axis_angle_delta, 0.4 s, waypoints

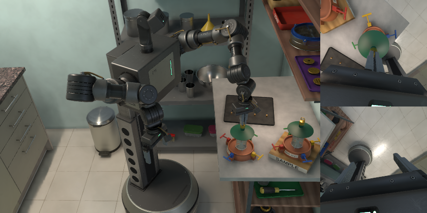R 375 -402 318, 0 0 -100, 0 -100 0, 110. L 563 54 211, 0 0 -100, -64 -77 0, 3. Base. Camera 1011 -1126 1321, -49 61 -62, 81 57 -9

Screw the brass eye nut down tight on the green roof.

right position: 0.1 0.0 0.0; rotation: -0.22 0.97 0.08 0.1
left position: 0.0 0.0 -0.6; rotation: 0.00 0.00 -1.00 16.1; gripper: 0.0
base: 0.0 0.0 0.0
